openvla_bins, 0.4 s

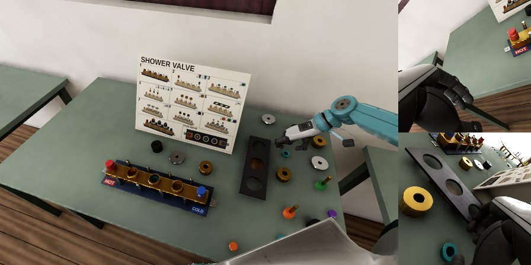R 332 62 707, -1 64 77, -99 -9 7, 26, tips 17 19 106, 16 75 107, 6 44 74. L -471 215 396, 0 65 76, 18 75 -64, 29, tips 15 -25 124, 24 -69 125, 7 -69 126. Base. Head -19 50. Camera 621, 0 -64 -77

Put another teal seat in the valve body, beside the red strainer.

129 129 130 128 128 128 68 128 128 128 128 128 128 128 128 128 128 128 128 128 128 128 78 128 128 128 128 128 128 128 128 128 128 128 128 128 128
